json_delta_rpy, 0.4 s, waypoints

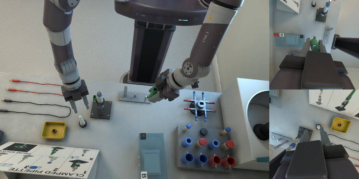R 473 -324 957, 36 19 -92, 45 -89 -1, 40. L 460 -34 1107, -1 -43 -90, -100 1 0, 29. Base. Camera 830 -137 1809, -48 4 -88, -6 99 8

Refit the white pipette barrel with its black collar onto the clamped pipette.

{"right": {"position": {"x": 15.6, "y": -13.1, "z": -50.2}, "rotation": {"roll": -1.2, "pitch": 1.2, "yaw": -2.9}, "grip": 0.44}, "left": {"position": {"x": 0.0, "y": 0.2, "z": 0.0}, "grip": 0.00}}
